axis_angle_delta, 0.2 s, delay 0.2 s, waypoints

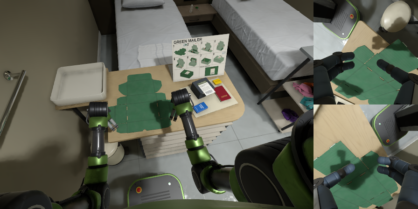R 486 -192 79, -13 14 -98, -85 50 18, 46, tips 0 -32 130, 12 31 131, -12 31 131. L 489 188 79, -11 -16 -98, 83 53 -18, 46, tips 0 32 130, 12 -31 131, -12 -31 131. Base. Head -10 58. Camera 98 -12 864, 52 -9 -85, -17 -98 0

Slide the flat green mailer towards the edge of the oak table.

right position: 11.2 0.1 -4.0; rotation: 0.26 -0.11 -0.96 5.6; thumb: 0.0 0.0 0.0; index: 0.0 0.0 0.0; middle: 0.0 0.0 0.0
left position: 13.0 -1.3 -3.0; rotation: -0.36 -0.30 0.88 29.4; gripper: 4.6; thumb: 0.0 0.0 0.0; index: 0.0 0.0 0.0; middle: 0.0 0.0 0.0
base: 0.0 0.0 0.0
head: 0.1 0.0
